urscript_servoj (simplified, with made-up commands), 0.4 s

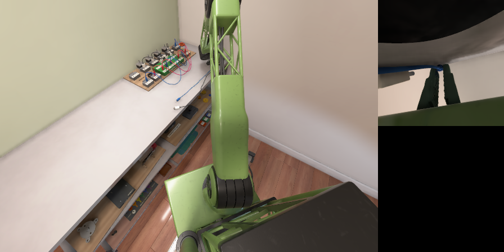R joints 18 53 92 -99 47 -41, 953 -470 9, 23 -84 -49, 96 27 -1, 11. Torso joints 543. Base. Head -20 55. Camera 8 171 632, 53 -19 -82, -34 -94 0
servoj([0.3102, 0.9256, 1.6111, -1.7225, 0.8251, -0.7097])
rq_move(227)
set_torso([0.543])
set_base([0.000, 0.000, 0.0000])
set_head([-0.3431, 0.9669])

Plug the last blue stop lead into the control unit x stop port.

servoj([0.3277, 0.8467, 1.5570, -1.4066, 0.7009, -1.0364])
rq_move(255)
set_base([0.000, 0.000, -0.0003])
set_head([-0.3415, 0.9669])
